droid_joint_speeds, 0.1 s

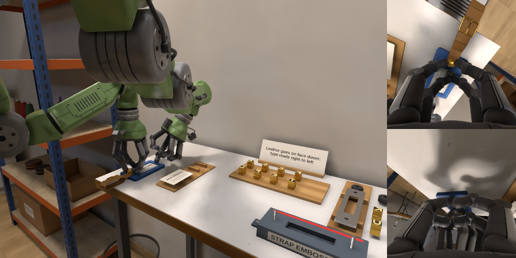R joints -25 23 31 32 159 135 -99, 432 93 22, -50 29 -82, -28 -95 -16, 0, tips 0 0 146, 18 11 109, -18 11 108, -18 -11 109. L joints -20 -18 17 116 115 154 70, 339 104 26, 0 0 -100, -43 90 -1, 12, tips 19 13 145, 18 -15 147, -18 -4 145, -18 5 145. Torso joints 723. Base. Camera -103 -476 336, 76 59 -27, 61 -79 -1

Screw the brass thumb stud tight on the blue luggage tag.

[0.00, 0.01, -0.01, -0.01, 0.00, -0.01, 0.00, 1.00, 0.000, 0.000, 0.000, 0.000, 0.000, 0.000, 0.000, 0.000, 0.000, 0.000, 0.000, 0.000, -0.06, -0.10, 0.33, -0.29, 0.08, -0.04, -1.55, 1.00, 0.000, 0.000, 0.000, 0.000, 0.000, 0.000, 0.000, 0.000, 0.000, 0.000, 0.000, 0.000, 0.000, 0.000, 0.000, 0.00]
